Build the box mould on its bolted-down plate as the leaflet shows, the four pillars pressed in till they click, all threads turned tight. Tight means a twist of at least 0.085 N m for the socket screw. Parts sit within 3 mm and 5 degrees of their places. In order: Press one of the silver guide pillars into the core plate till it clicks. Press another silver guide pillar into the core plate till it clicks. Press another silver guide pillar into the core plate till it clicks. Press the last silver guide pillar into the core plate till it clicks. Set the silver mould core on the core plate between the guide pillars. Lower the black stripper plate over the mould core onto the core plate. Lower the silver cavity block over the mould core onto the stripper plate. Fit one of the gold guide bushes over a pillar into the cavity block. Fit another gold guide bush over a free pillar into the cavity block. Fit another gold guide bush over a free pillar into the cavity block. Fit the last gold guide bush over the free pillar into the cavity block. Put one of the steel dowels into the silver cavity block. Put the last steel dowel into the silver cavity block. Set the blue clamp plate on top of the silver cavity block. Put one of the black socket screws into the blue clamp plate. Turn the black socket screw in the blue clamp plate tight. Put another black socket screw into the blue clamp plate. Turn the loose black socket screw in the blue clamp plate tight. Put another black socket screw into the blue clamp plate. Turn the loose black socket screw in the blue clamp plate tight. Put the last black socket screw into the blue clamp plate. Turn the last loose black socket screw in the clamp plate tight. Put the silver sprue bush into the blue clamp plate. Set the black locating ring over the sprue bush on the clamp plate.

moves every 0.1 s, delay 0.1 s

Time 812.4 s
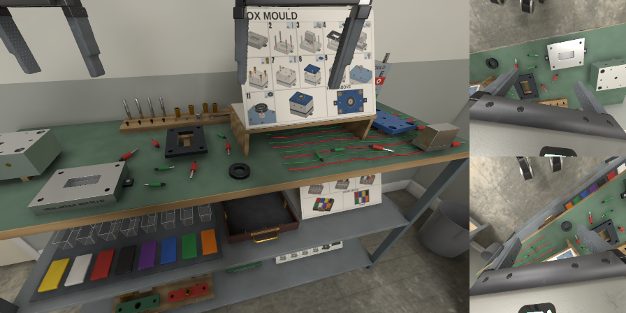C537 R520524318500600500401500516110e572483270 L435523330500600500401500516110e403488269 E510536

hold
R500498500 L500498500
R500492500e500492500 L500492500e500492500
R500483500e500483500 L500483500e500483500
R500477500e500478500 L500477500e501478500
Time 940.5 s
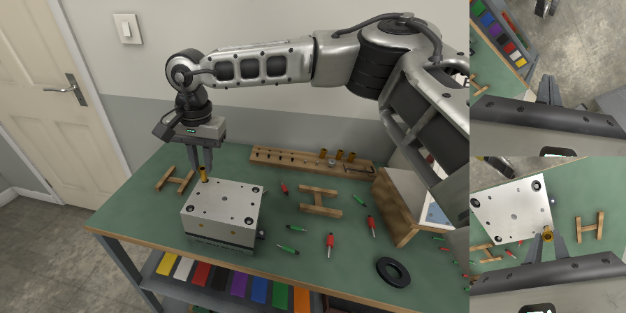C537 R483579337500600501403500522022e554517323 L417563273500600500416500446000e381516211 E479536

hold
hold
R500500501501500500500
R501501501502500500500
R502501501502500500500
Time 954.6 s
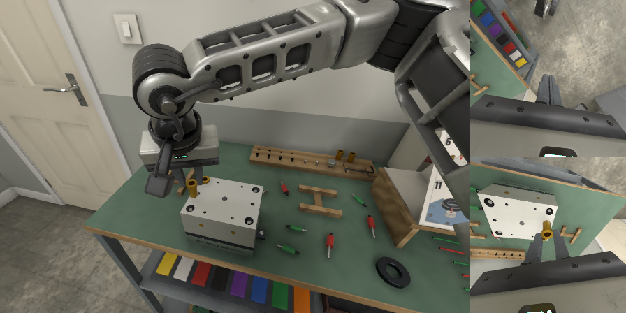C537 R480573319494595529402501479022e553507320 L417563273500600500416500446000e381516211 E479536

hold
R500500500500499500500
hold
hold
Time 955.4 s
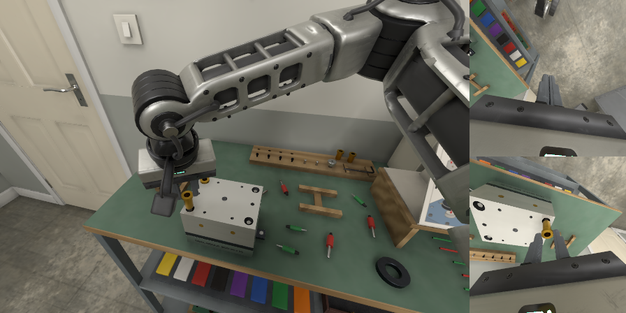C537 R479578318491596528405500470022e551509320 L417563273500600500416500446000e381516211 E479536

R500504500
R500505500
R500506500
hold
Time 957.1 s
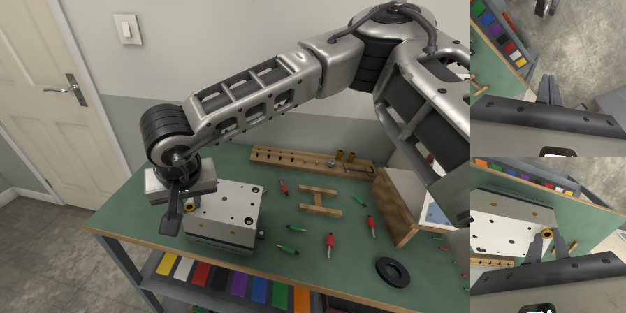C537 R479587317491595529405500470024e549514322 L417563273500600500416500446000e381516211 E479536

hold
R500499500
R500495500
R504487503500505500500
R511477507501512500500
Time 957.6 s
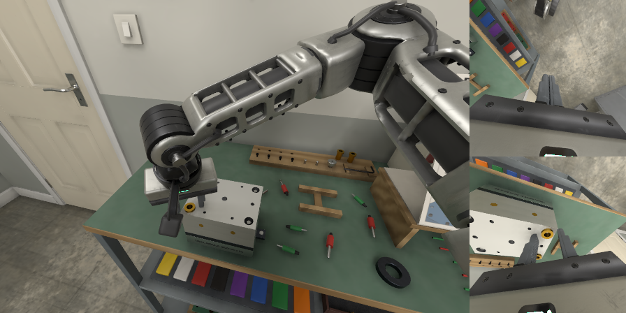C537 R479587317491595529405500470038e550513322 L417563273500600500416500446000e381516211 E479536

R523479515502517499504
R536492523502519498500
R545503529502519498500e534499498
R548506530502519499500e536500496
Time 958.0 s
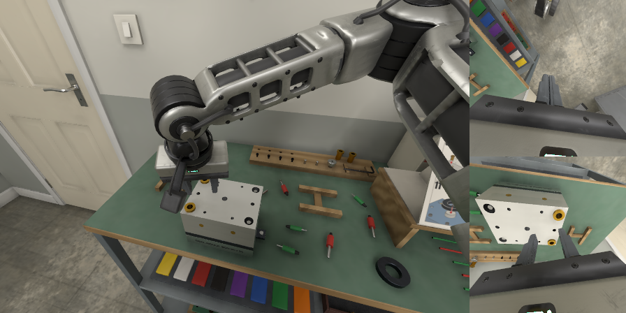C537 R488580324499595532400502492042e557510321 L417563273500600500416500446000e381516211 E479536

R548505530502519498500e535504496
R548505530502520498500e533508496
R548506529502520498500e531509495
R547506529502519498500e529507493
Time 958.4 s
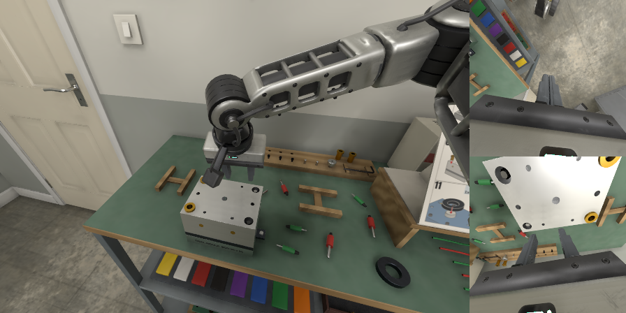C537 R508582337510594533402504521042e572512320 L417563273500600500416500446000e381516211 E479536

R547506529502519498500e528506492
R547506529502519498500
R547505529502519498500
R547506529502519498500
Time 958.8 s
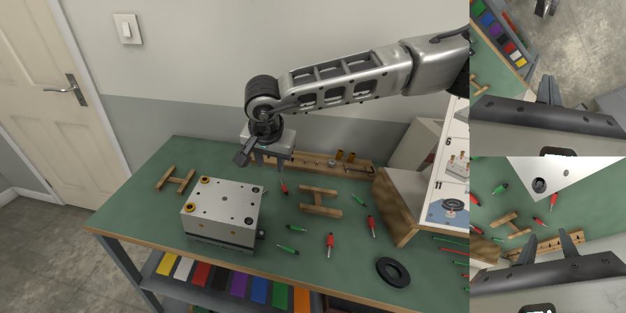C537 R528585350522593531412505547042e584515317 L417563273500600500416500446000e381516211 E479536

R547506529503519499500
R547506528503520499500
R547505528502520498500
R547505528502519498500e509513498
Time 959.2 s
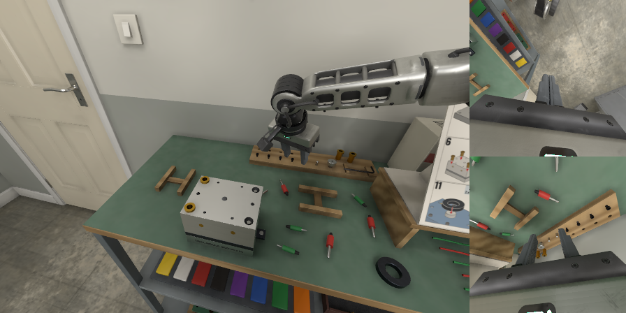C537 R548587362532591526429504571042e592520314 L417563273500600500416500446000e381516211 E479536

R546506528502519498500e506512499
R547506528502519498500e501508501
R546506528502519498500
R545505528503519498500
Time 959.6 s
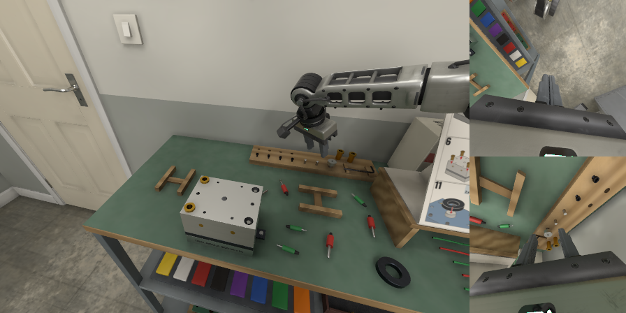C537 R568590375540590517453504588042e594524314 L417563273500600500416500446000e381516211 E479536

R545505529503519499500
R545505529503518499500
R539508525502517498500
R529512519502515498500
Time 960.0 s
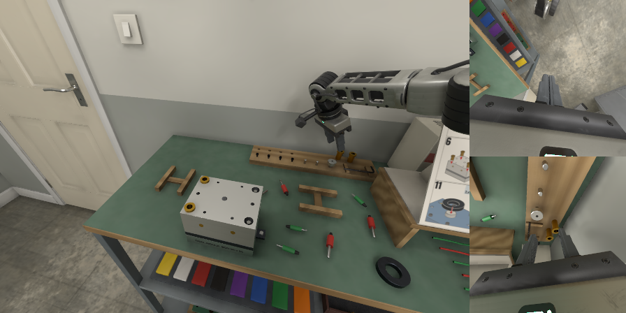C537 R588592387546589508480502598042e589528317 L417563273500600500416500446000e381516211 E479536

R516512511502510499500
R505506505
R499501502501501500500
hold
